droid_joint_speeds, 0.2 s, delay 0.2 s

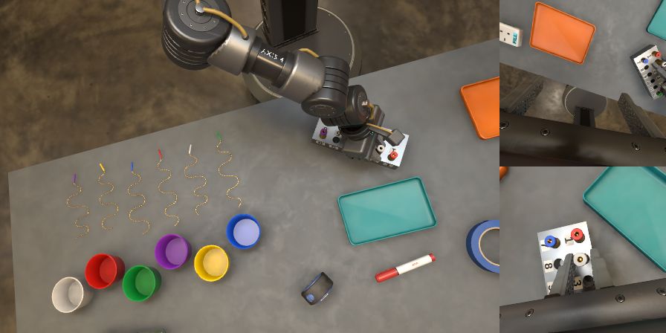R joints 86 19 -113 79 -36 -5 101, 658 -82 53, 34 37 -87, 74 -67 0, 23. L joints 119 12 -124 73 -72 35 148, 617 181 289, 0 0 -100, 0 -100 0, 110. Torso joints 769. Camera 800 -336 865, -26 -4 -96, 35 93 -13

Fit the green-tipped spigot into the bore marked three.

[0.19, 0.06, 0.11, 0.18, -0.21, 0.03, 0.12, 0.79, 0.00, 0.00, 0.00, 0.00, 0.00, 0.00, 0.00, 0.00, 0.000]
